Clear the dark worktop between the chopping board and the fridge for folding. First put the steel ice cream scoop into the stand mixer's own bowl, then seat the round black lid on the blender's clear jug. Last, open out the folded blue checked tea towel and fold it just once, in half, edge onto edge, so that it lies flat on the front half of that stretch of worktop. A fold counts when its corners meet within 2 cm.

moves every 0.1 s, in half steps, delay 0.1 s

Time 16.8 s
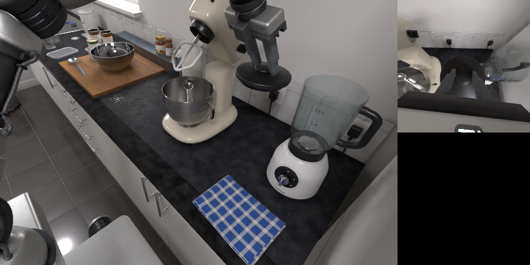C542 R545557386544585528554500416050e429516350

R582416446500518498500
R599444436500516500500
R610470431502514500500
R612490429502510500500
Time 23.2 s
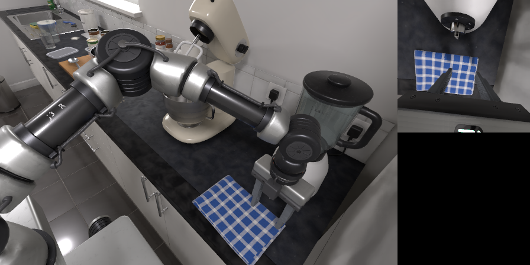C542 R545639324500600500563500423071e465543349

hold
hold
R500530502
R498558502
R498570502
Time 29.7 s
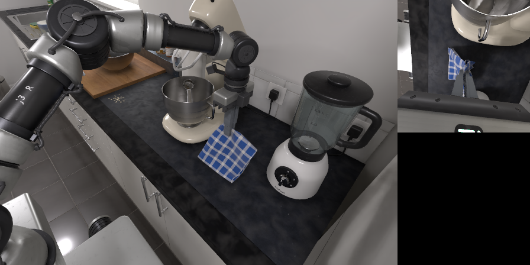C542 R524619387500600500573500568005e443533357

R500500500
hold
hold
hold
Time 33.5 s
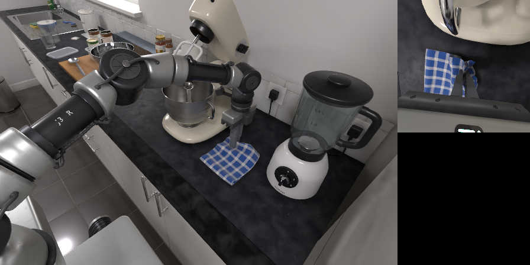C542 R533645398500600500573500568006e456555359

R500500500500500500506
hold
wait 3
R500494500
R500488500
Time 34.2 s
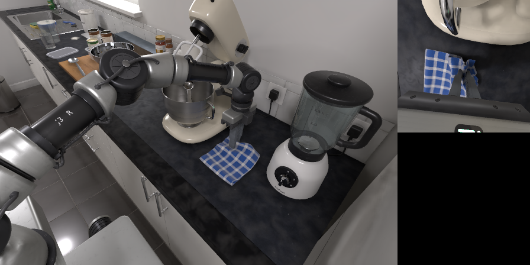C542 R533645398500600500573500568012e456555359

R500482500
R500482500
R500486500
hold
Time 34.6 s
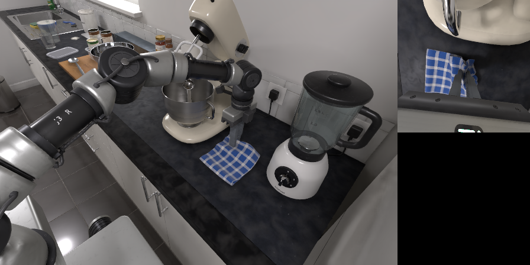C542 R533642398500600500573500568012e456554359

hold
hold
R500492500
R500484500
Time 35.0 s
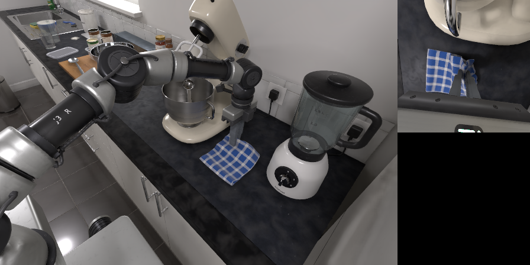C542 R533641398500600500573500568012e456553359

R500478500
R500478500
R500484500
hold
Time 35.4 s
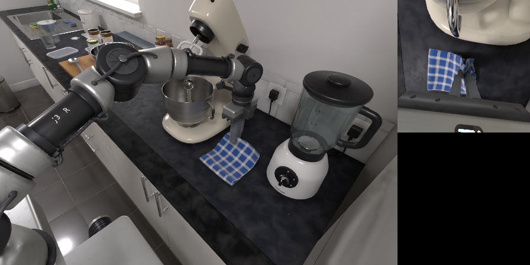C542 R533638398500600500573500568012e456552358

hold
hold
R500500500500500500494
R500500500500500500494
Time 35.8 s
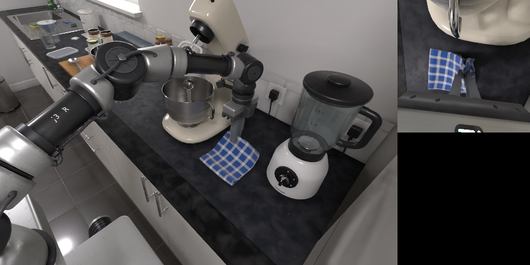C542 R533637398500600500573500568007e456551358

hold
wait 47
R496490496
R491470489
R484448480
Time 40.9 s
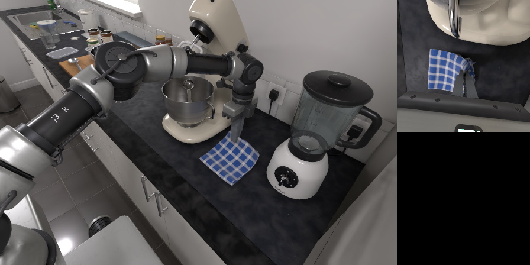C542 R533637398500600500573500568004e455550358

R479436472
R471432465
R466430460
R467442465
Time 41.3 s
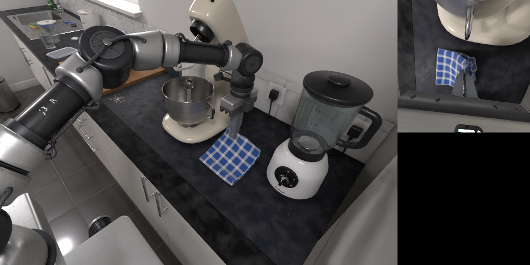C542 R529626393500600500573500568004e448540358

R480464476
hold
R498496498
hold
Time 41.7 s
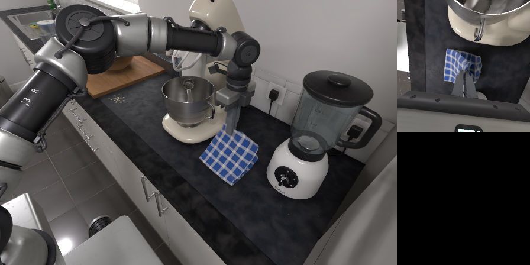C542 R526620389500600500573500568004e445535358

hold
hold
hold
hold
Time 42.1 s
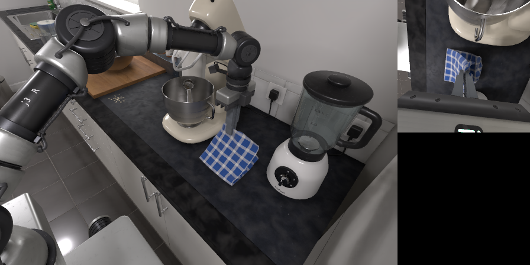C542 R526620389500600500573500568004e445535358

hold
hold
hold
hold
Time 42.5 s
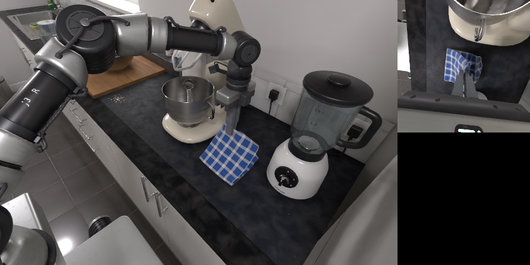C542 R526620389500600500573500568004e445535358

hold
hold
hold
hold
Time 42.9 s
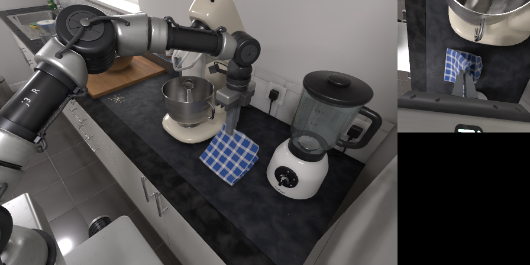C542 R526620389500600500573500568004e445535358

hold
hold
R468480483
R437460463
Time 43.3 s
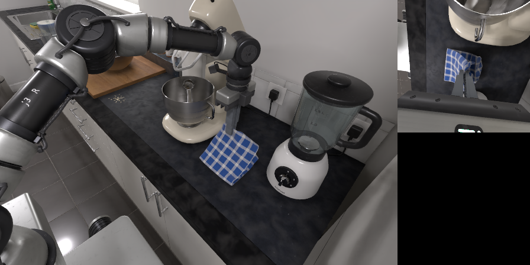C542 R526620389500600500573500568004e444534358

R415444445
R411444431
R411454425
R410464418
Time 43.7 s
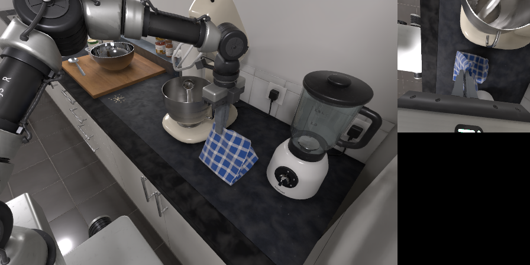C542 R513612380501600501573499568004e428520354

R406478414496500504500
R406494412493500507500
R404512412489500511500
R406526414486500515500
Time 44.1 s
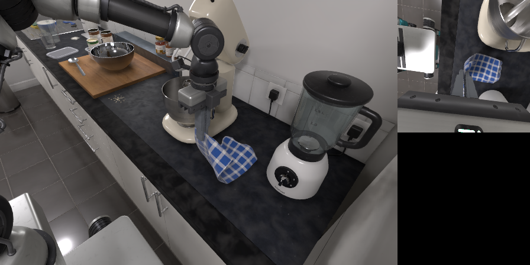C542 R497609366499600499573502568004e415510347

R410544416484500516500
R414556421484500518500
R421572428482500518500
R426584434482500518500
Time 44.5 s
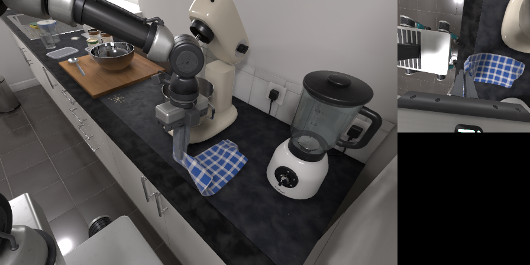C542 R482616352490599491572514568004e411509346

R438594441484500516500
R447602450484500516500
R458604462486500517500
R469598471486500515500
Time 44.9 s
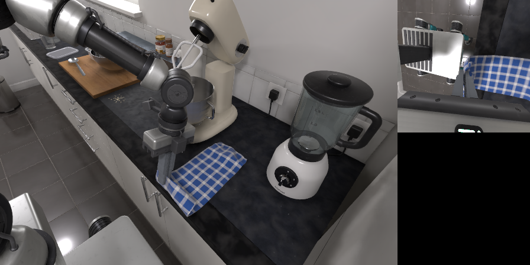C542 R472632342480596481570527566004e413516353

R482568482
R491536491496500504531
hold
hold
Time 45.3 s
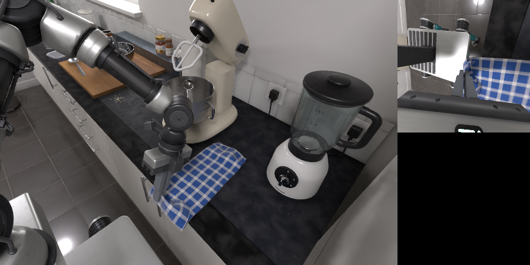C542 R469643339475594477569534564021e417522357

hold
R502492500500500500504
R504458502
R510422505502500500511
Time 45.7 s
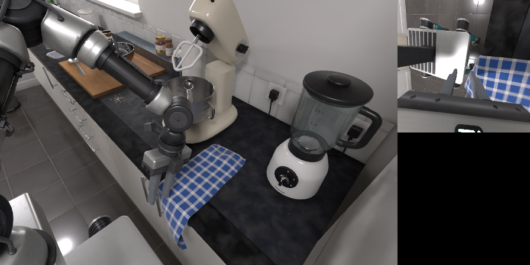C542 R469642339475594477569534564039e416521357

R530416517507500493500
R557434528514500485515
R588466543520500478500
R609488553525500472514
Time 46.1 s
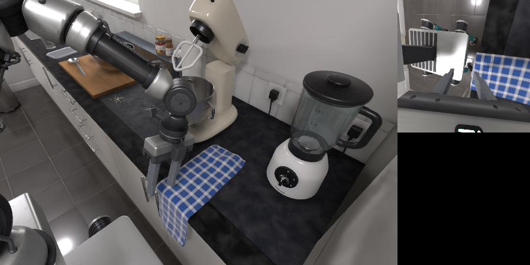C542 R475630342480596481570527566065e415515351

R618504560527500471500
R620512566527500471515
R614520570520500478500
R607524573512500485515
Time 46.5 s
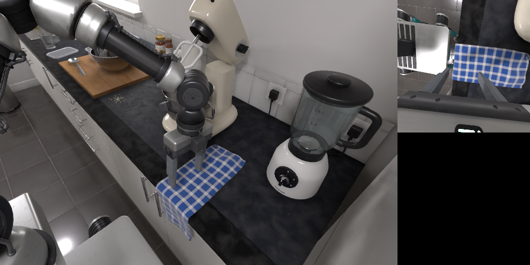C542 R494630352496600496573506568094e423516352

R599532576
R587534575
R559526554
R531516529
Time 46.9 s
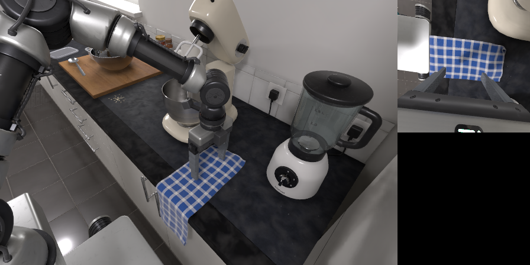C542 R511636366500600499573501568110e433526357

hold
R502502502
R500502502502500500500
hold
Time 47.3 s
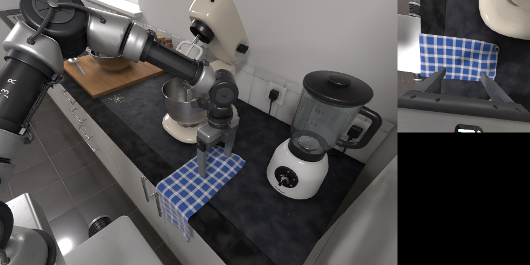C542 R513637367500600500573500568110e434527357

hold
hold
hold
hold
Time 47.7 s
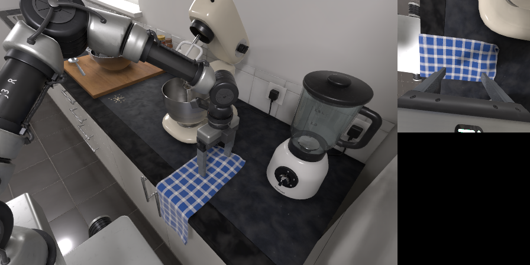C542 R513637367500600500573500568110e434527357

hold
hold
R464516482500498500508
R429534467500496500514
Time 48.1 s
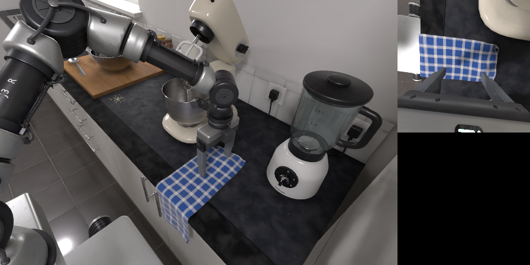C542 R512637367500600500573500568110e433527357

R402550454500494500500
R404558454500494500500
R433560467498494500500
R467556485e494520516
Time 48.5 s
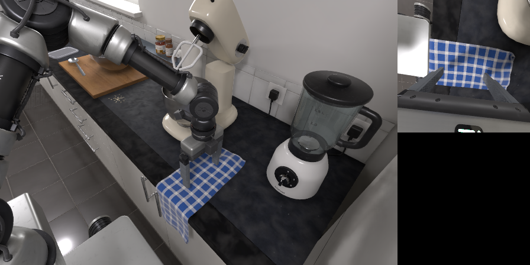C542 R498645360500600501571499570124e426523356

R511540511498502500500
R543522533500506500500
R563508549500508500500
R571506553500508500500
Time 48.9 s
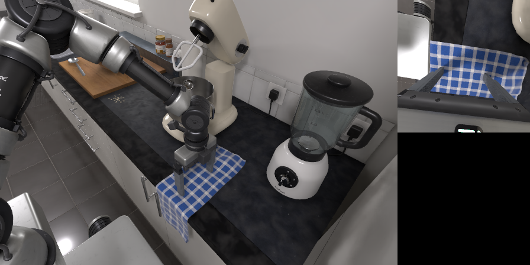C542 R499651362500600500572500570124e429529360

R573506556500510500500
R573506556500510500500
R575506556500510500500
R575506556500510500500
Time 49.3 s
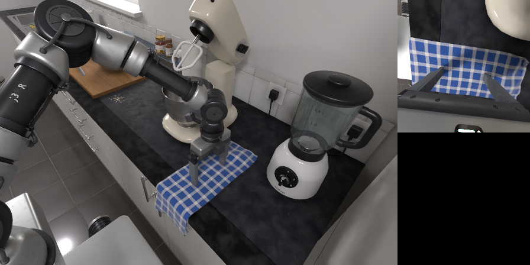C542 R513651373500600500575500566123e437537362

R575506556500510500500
R569506553500510500500
R545506547500514500500
R516506538500520500500
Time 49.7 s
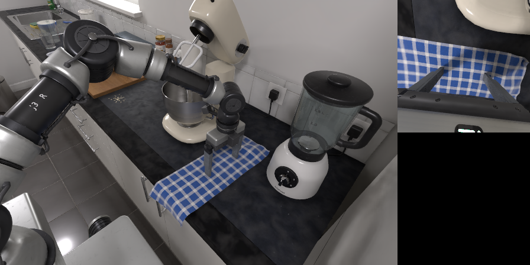C542 R523651381500600500579500562123e445545362

R475506524502528500500
R445506510502532500500
R426506500500536500500
R424506494500538500500
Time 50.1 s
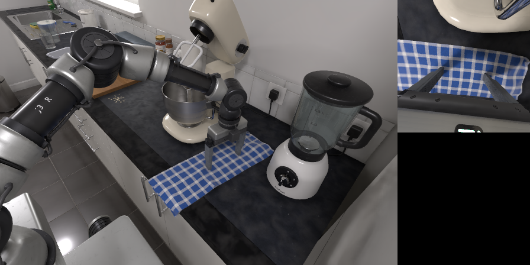C542 R519651384500600500587500549123e440544364

R431506491500540500500
R439506488500540500500
R447506487500540500500
R457506486500540500500
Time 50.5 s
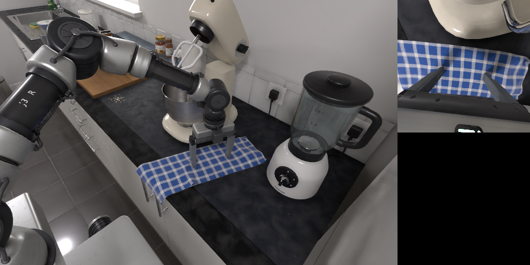C542 R508651383500600500596500528123e430541365

R465506484500540500500
R473506485500540500500
R478506484500540500500
R484506482500540500500
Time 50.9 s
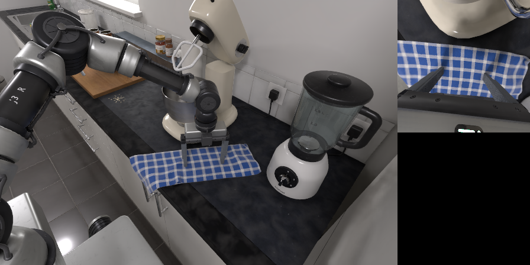C542 R503651380500600500600500506123e426540366

R490506481500540500500
R492506481498540500500
R496506479498540500500
R498506478500540500500
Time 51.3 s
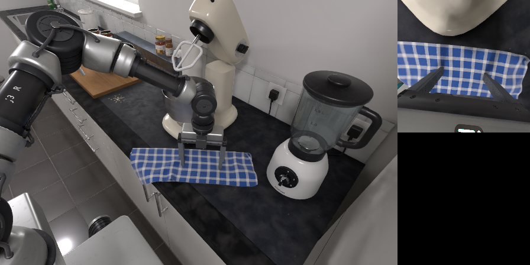C542 R501651377500600500599500483123e424540366

R501506474500540500500
R503506470500540500500
R506506462498542500500
R509506455498542500500
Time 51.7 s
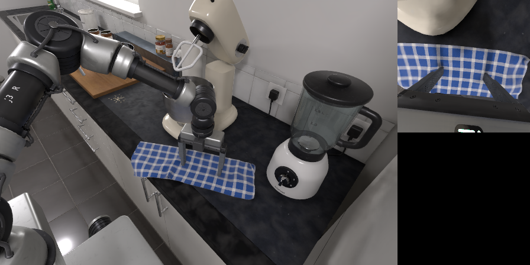C542 R502651373500600501592500462124e424540366

R514506441500540500500
R519506428500538500500
R528506418498534500500
R535506417498528502500e537508496
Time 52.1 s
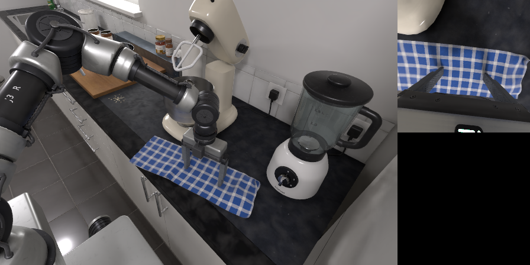C542 R504651364500600501581500442123e427539365

R541506418498522502500
R545506418500520500500
R549506418500518500500
R548506424500518500500
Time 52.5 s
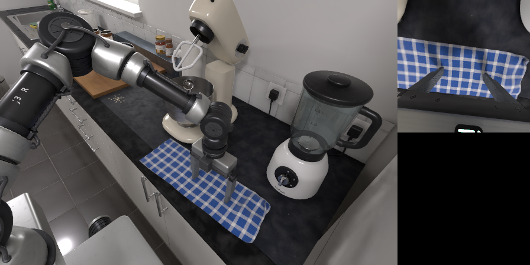C542 R511651351500600500573500432123e435540363

R536506445
hold
hold
hold
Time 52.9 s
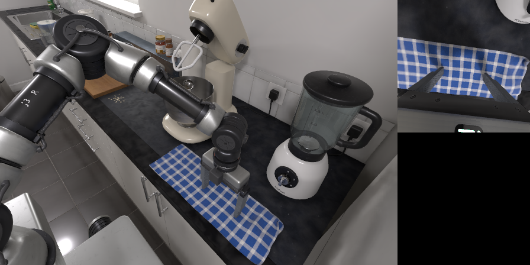C542 R516651343500600500569500427123e440540362

hold
hold
R500464498
R500422496
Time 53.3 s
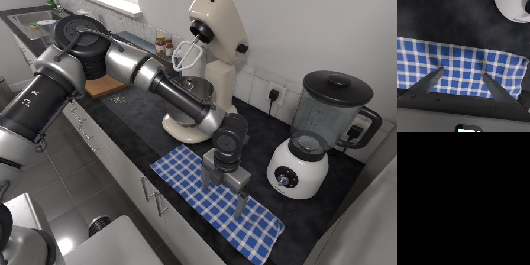C542 R517650342500600500569500427124e440540362

R496386496500502500500
R491374491
R487374489
R485374486
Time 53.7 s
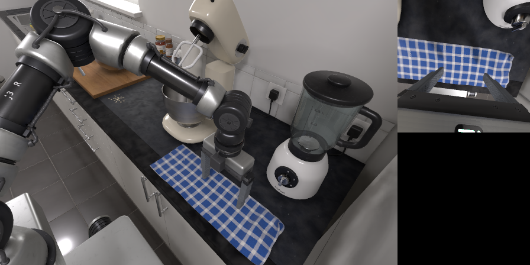C542 R516630341500600500568500427124e434529358

R485376486e464448476
R485384486
R489418489
R495456493
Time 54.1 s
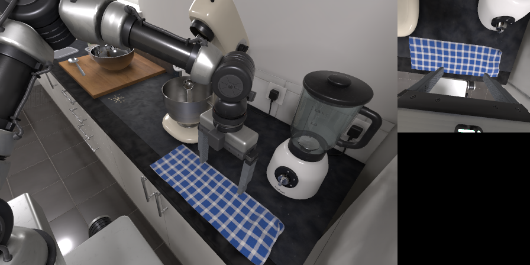C542 R513611339501600500568500427124e428521354

R498486498
hold
hold
hold
R497538512
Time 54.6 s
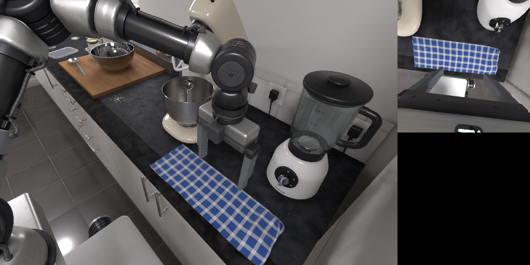C542 R513609339500600500568500427124e428520354

R492576523500498500500
R489606531
R489612533500498500500
R489614533500498500500
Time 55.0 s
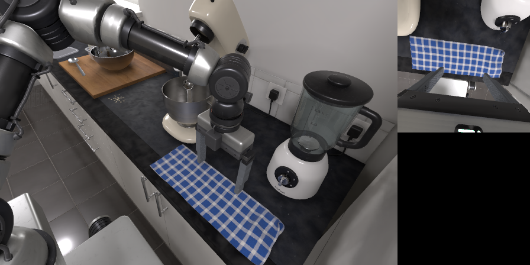C542 R512621342500600500569500427124e429526358

R489614531500496500500
R489614529
R491608525
R494590518
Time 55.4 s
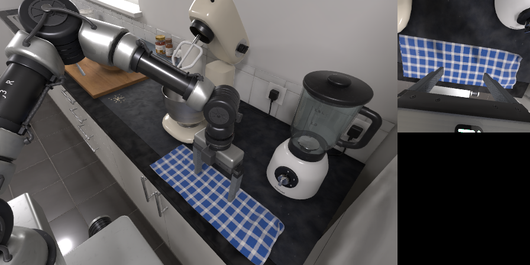C542 R510640348499600500570500429124e431535362

R495568506
R496538481500512498500
R494518461500524498500
R495506453500534500500
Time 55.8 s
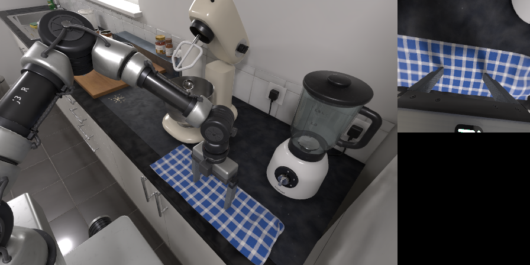C542 R509651348500600500568500426124e433539364

R496504455500538500500
R499504466500540500500e508512503
R501504474500540500500
R502504482500540502500
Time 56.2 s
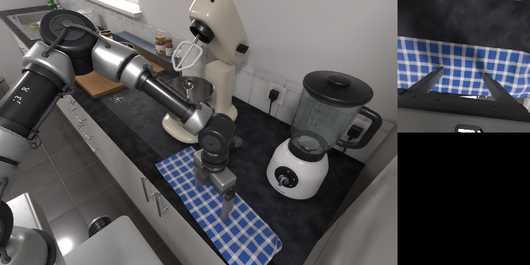C542 R509651341500600500550500414124e434540364

R503504488500540502500
R503504494500540502500
R500504496500540500500
R500504500500540500500
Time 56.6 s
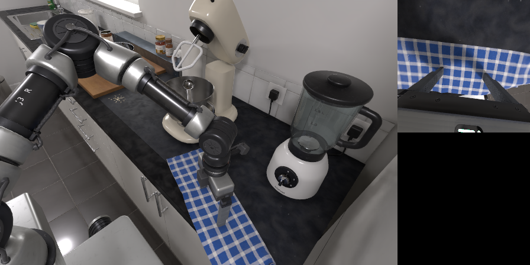C542 R509651339500600500530500404124e434541364

R500504502500540500500
R502504504500540500500
R501504506500540500500
R499504510500540500500
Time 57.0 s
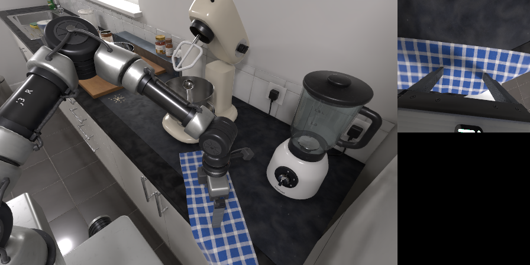C542 R510651339500600500507500400124e434542365

R499504512500540500500
R498504516500540500500
R498506516500540502500e491530513
R499508512500536502500e474598534
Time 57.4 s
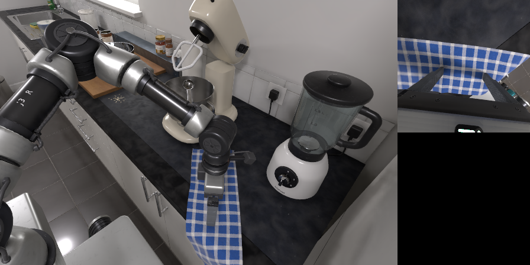C542 R509651341501600500485500401124e433544366

R499506514500526502500e462644542
R499504512500514500500e467630533
hold
hold
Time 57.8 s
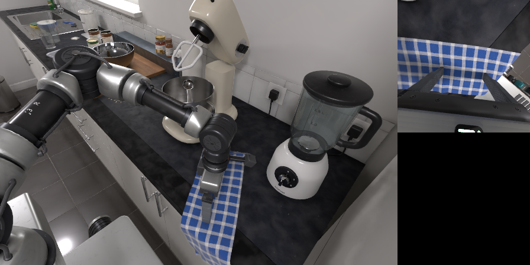C542 R509651342500600500471500404124e428563371

hold
hold
hold
hold
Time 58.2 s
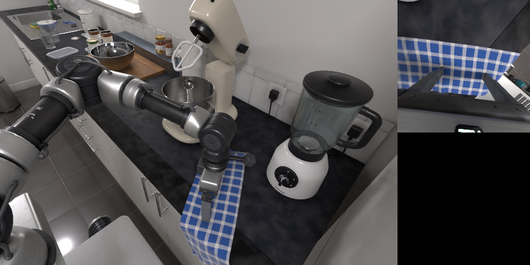C542 R509651343500600500471500404124e428564371

hold
R504506502500488500500
R510508499500478500500
R514508497500468500500
